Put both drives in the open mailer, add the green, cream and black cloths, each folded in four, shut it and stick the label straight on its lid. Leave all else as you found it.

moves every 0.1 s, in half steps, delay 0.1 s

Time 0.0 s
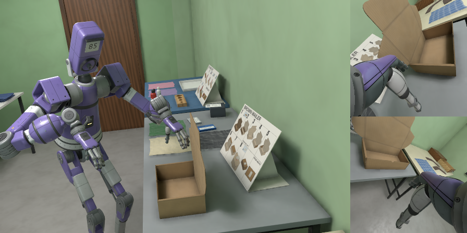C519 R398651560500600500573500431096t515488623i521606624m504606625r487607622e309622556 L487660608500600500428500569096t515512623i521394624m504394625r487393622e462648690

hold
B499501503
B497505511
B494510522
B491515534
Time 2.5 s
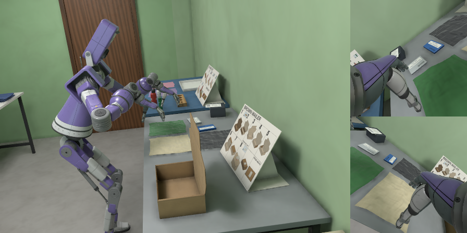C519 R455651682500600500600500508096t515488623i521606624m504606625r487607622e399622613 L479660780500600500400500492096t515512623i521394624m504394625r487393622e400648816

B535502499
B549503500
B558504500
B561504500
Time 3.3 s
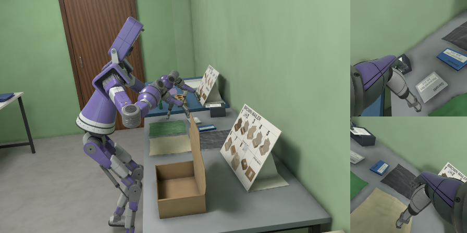C519 R494652687500600500600500508096t515488623i521606624m504606625r487607622e435622618 L518661785500600500400500492096t515512623i521394624m504394625r487393622e437648821

B512501500
hold
hold
hold
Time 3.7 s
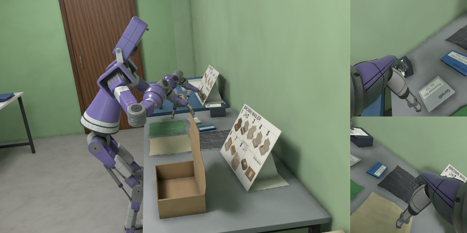C519 R498651687500600500600500508096t515488623i521606624m504606625r487607622e442622619 L522660785500600500400500492096t515512623i521394624m504394625r487393622e444648822

hold
hold
hold
hold
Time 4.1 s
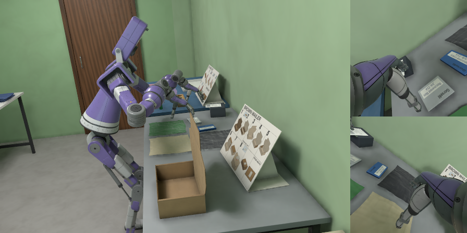C519 R498651687500600500600500508096t515488623i521606624m504606625r487607622e442622619 L522660785500600500400500492096t515512623i521394624m504394625r487393622e444648822

hold
R501500497501502502500
R503502492504506505500
R505504487507508506500
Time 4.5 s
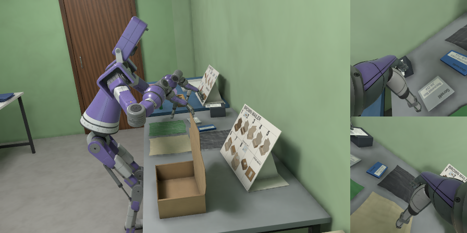C519 R498651687499600500600501507096t515488623i521606624m504606625r487607622e442622619 L522660785500600500400500492096t515512623i521394624m504394625r487393622e444648822

R508504483510512508500e487494491
R510504478516516510500e481498491
R509504476522520514500
R508504483526520519500
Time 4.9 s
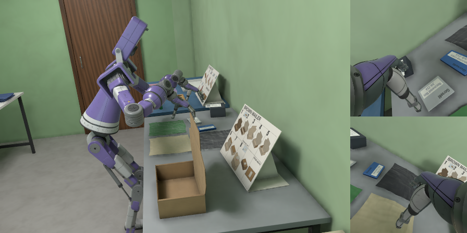C519 R500652684493599510600507498096t515488623i521606624m504606625r487607622e439621617 L522660785500600500400500492096t515512623i521394624m504394625r487393622e444648822

R505504498531516521500
R501506522539508524500
R494506551548500524500
R487502578555494525500e508524512
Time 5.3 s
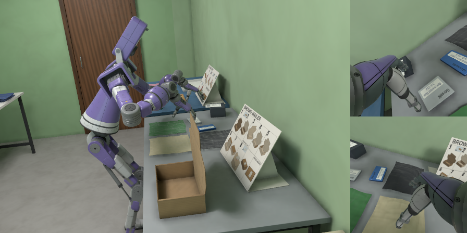C519 R499653688477589539596527494096t515488623i521606624m504606625r487607622e436621616 L522660785500600500400500492096t515512623i521394624m504394625r487393622e444648822

R483494598563490527500e514526516
R482482611568488529500e519530522
R485466617574488528500e524536529
R489450617579492530500e526538532
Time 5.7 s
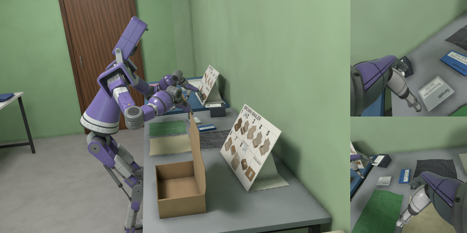C519 R496649708460561568590542515096t515488623i521606624m504606625r487607622e439625619 L522660785500600500400500492096t515512623i521394624m504394625r487393622e444648822

R502440607580498532500e528538533
R518430597580504536500e531538539
R534430581577512540500e531536543
R552430571575518545500e531536545
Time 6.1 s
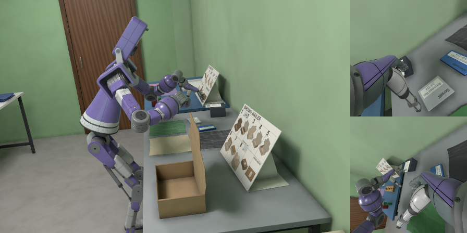C519 R498632732453498588578546543096t515488623i521606624m504606625r487607622e446635629 L522660785500600500400500492096t515512623i521394624m504394625r487393622e444648822

R568444559569524550500e530534548
R582464551562530555500e532532551
R592488544554534561500e530526552
R598518541543534566500e534524555
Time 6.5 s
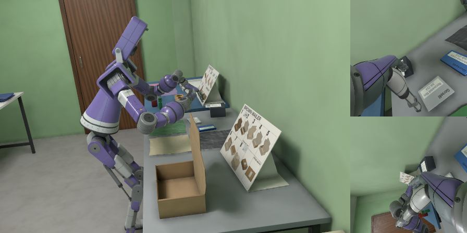C519 R512622741476451584570551550096t515488623i521606624m504606625r487607622e452640636 L522660785500600500400500492096t515512623i521394624m504394625r487393622e444648822

R601546544532534571500e533522559
R592576548520532574500e533518559
R581600553511530578500
R572616548505530583500
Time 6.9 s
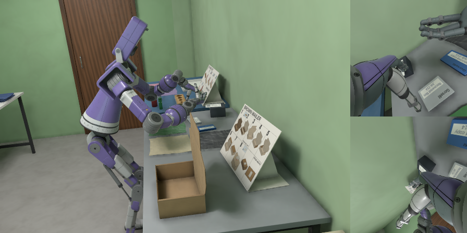C519 R536636751530435570547574548096t515488623i521606624m504606625r487607622e460645651 L522660785500600500400500492096t515512623i521394624m504394625r487393622e444648822

R571620531503532589500e534500555
R574616504504536597500e533492549
R577612476511544607500e537482543
R574596451520554612500e541472536
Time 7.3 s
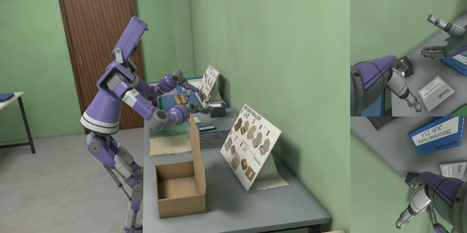C519 R551658754574464557509589545096t515488623i521606624m504606625r487607622e465645660 L522660785500600500400500492096t515512623i521394624m504394625r487393622e444648822

R562582437526564616500e541468532
R536562438528564610500e537466529
R508548446529564608500e535464528
R485532461527560600500e531464525
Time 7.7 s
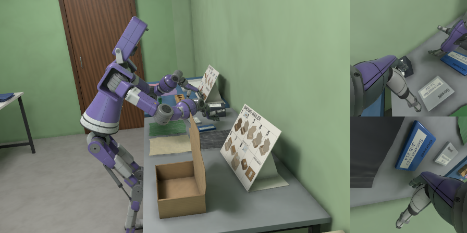C519 R562677739592536513466563570096t515488623i521606624m504606625r487607622e474637667 L522660785500600500400500492096t515512623i521394624m504394625r487393622e444648822

R468518477524554592500e529466524
R457502489522548587500e526468523
R451488498521542580500e523468522
R449478503517534571500e518470520
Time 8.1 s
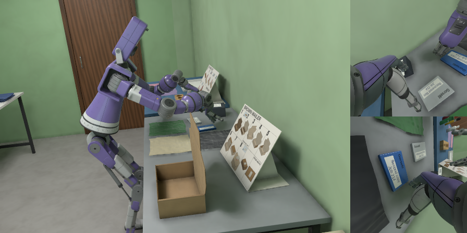C519 R554681735561579497465531588096t515488623i521606624m504606625r487607622e478632671 L522660785500600500400500492096t515512623i521394624m504394625r487393622e444648822

R452470506514528564500e516472517
R456468509510522555500e514478516
R462466508508518547500e511482515
R468466508507514539500e509482511
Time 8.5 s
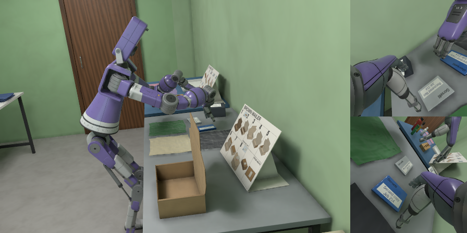C519 R542675736517598497476507597096t515488623i521606624m504606625r487607622e482626675 L522660785500600500400500492096t515512623i521394624m504394625r487393622e444648822

R474474505505510531500e506486508
R479482503504506523500
R490486502503504512500
R496496502501502506500
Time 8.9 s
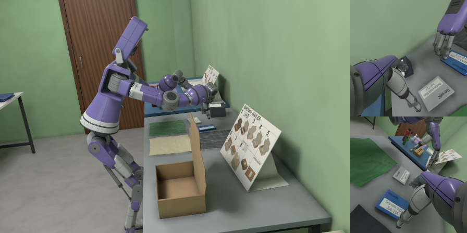C519 R537670738501600500480500598096t515488623i521606624m504606625r487607622e483624676 L522660785500600500400500492096t515512623i521394624m504394625r487393622e444648822

R500498500
hold
hold
R500502500t500501501i500499501m500498500r500498500 L498504495t500499500i500501500m500502500r500502500
R500504500t500503501m500499500r500496500 L498510490500498500500t500498501m500501500r500505500
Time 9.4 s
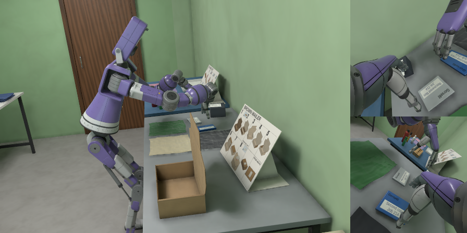C519 R537670738500600500480500598096t515488623i521606624m504606625r487607622e483624677 L522660785500600500400500492096t515512623i521394624m504394625r487393622e444648822

R499506498t500512503i500493502m500496500r500496500 L494520483500496500500t500488503i500507502m500504500r500504500
R499508498t500504501i500497501m500499500 L495526478500494500500t500497501i500503501
R498514501t500501500m500497500 L492532473500492500500
R498518501t500496499i500501500 L492536473500492500500i500499500
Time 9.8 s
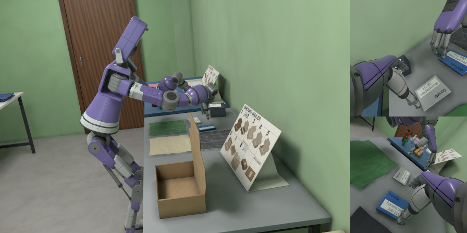C519 R537671737500600500480500598091t515496625i521601626m504603625r488603622e483624677 L521663782500600500401500490091t515505625i521399626m504397625r488398622e443650820

R500520500 L492538477500492500500
R500520500 L494540481500492500500
R498524501 L495542485500492500500
R498526501 L497542488500494500500
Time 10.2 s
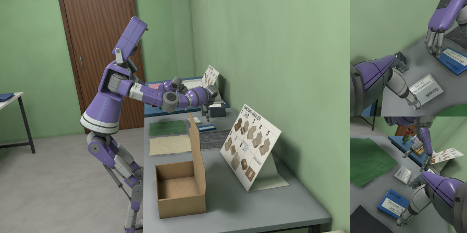C519 R537675737500600500480500598095t515492624i521602626m504602625r488602622e483626677 L520671777500600500401500484095t515508624i521398625m504398625r488398622e441654816

R500528500 L498542495500494500500
R500530500 L499542498
R500534500 L499544498
R500538500 L499544498
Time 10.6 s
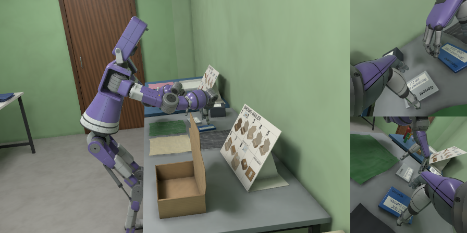C519 R537681737500600500480500598095t515492624i521602626m504602625r488602622e482628679 L519680776500600500402500480095t515508624i521398626m504398625r488398622e438656814

R500538500 L500542500
R500534500 L500534500
R500528500 L500528500
R502520499 L500520500
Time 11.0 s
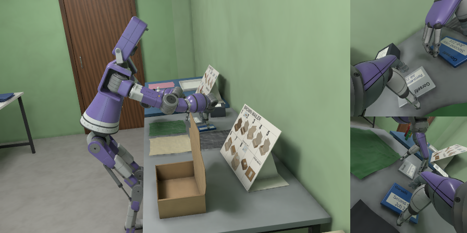C519 R537689737500600500480500598095t515492624i521602626m504602625r488602622e481630682 L519689776500600500402500480095t515508624i521398626m504398625r488398622e434659813

R500512500
R500504500
hold
hold
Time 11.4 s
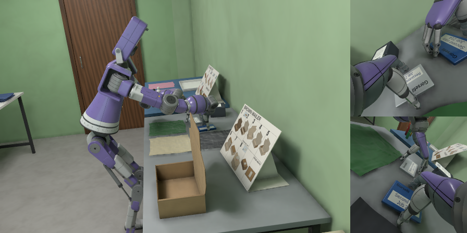C519 R537691737500600500480500598095t515492624i521602626m504602625r488602622e481630683 L519691776500600500402500480095t515508624i521398626m504398625r488398622e434659813

Rt500506500i500497500m500494500r500495500 L500502500t500495500i500503500m500506500r500506500
R500502500t500512500i500491500m500489500r500489500 L500504500t500489500i500509500m500511500r500511500
R500504500t500512500i500490500m500488500r500488500 L500506500t500489500i500510500m500512500r500512500
Rt500511500i500490499m500488500r500488500 Lt500490499i500510499m500512500r500512500
Rt500501500i500495500m500499500r500496500 L500502500t500501500i500509500m500501500r500505500
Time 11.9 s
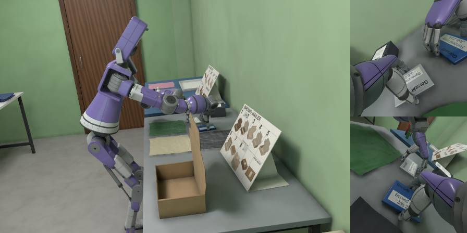C519 R537691737500600500480500598077t515502625i521593626m504593625r488593622e481630683 L519691776500600500402500480077t515499625i521407626m504407625r488407622e434659813

Rt500513501i500498501m500498500r500499500 Lt500488501i500502501m500502500r500501500
Rt500528499i500492501m500496500r500498500 Lt500473500i500507501m500503500r500502500
Rt501537496i500486500m500492499r500497500 Lt501462496i500512500m500508499r500503500
Rt501534496i500484500m500491499r500495500 Lt501466497i500515500m500510499
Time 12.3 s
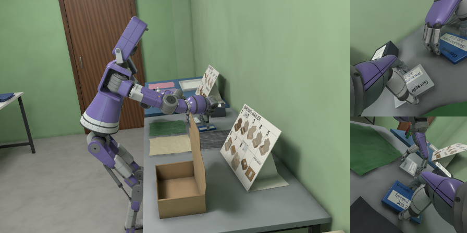C519 R537691737500600500480500598074t516503625i521592626m504592625r487591622e481631683 L519692776500600500402500480074t515498625i521409626m504409625r487409621e434659813

Ri500483500m500489499 Lt501467496i499517500m500512499
Rt500532496 Lt500468496
hold
Rr501494500
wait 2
R500492500 L500492500
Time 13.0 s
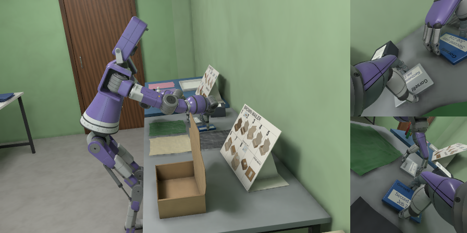C519 R537691737500600500480500598072t516505625i521592626m504592625r488592621e481631683 L519692776500600500402500480072t516496625i520408626m503408625r487409621e434659813

R500482500 L500482500
R500468500 L501466502t499468496i500518500m501512499
R500460500 L500458500e516488510
R500456500t499532496m501489499 L500456500500506500500
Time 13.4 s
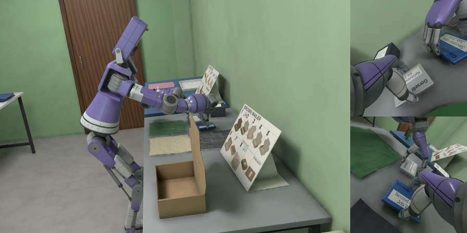C519 R537687737500600500480500598072t516505625i521592626m504592625r488592621e481630682 L519687776500600500402500480072t516496625i520408626m504409625r487409621e435659813

R497460499500502500500 L500460500500514500500
R496464500e502490479 L498464501500520500500
R493468499500504500500e502490475 L496466502500524500500
R490470498 L494468501500524500500
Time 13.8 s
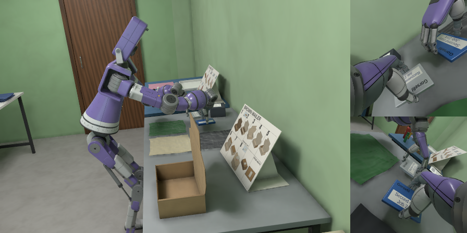C519 R536679737500600500482501598072t516505625i521592626m504592625r488592621e482628676 L519679776500600500400500493072t516496625i521409626m504409625r487409621e437655818

R488470497503504501500 L495468502500522500500
R485470496 L492470501500522500500t498468496i500517500r501506500
R482472495500502500500 L488472503500524500500
R478474495500502500500 L486474502500524500500
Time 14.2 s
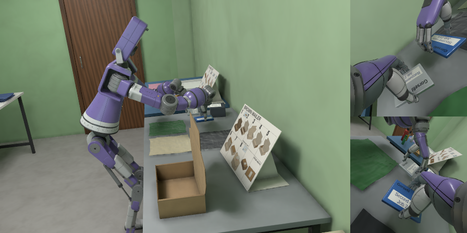C519 R533673736500600500484500599072t516505625i521592626m504592625r488592621e481628671 L517673776500600500400500509072t515496625i521409626m504409625r487409621e438652823

R475474494500504500500 L486474504500522500500
R473476494 L486474502500522500500
R473476493500502500500 L484476503500522500500
R470478492500502500500 L480478505498524501500
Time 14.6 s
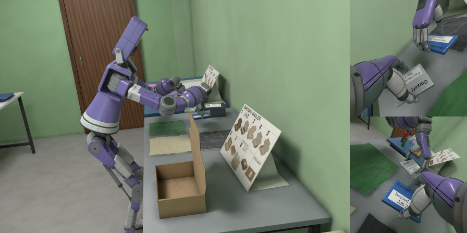C519 R528668735501600500486500599072t516505625i521592626m504592625r488592621e479628665 L514668777500600500403500526072t515496625i521409626m504409625r488409621e437648827

R465480491501504502500 L478480505498524501500
R463482490 L478482505500522500500
R460484490500502500500t498532496 L477484504500522500500
R460484490500502500500 L476486504500524500500
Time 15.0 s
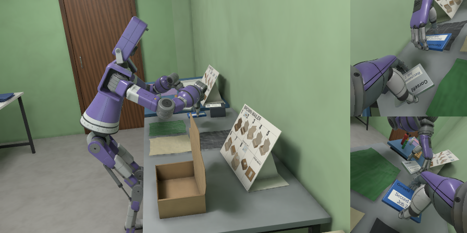C519 R521664734500600500488500599072t516505625i521592626m504592625r488592621e477629660 L510664778500600500408500539072t514496625i521409626m504409625r488409621e435646831

R457488489500504500500 L474488505500524500500
R453488488 L472488506501524502500
R453492488501502502500 L472490506501522502500
R456494489501502502500 L474494505500520500500t501468496
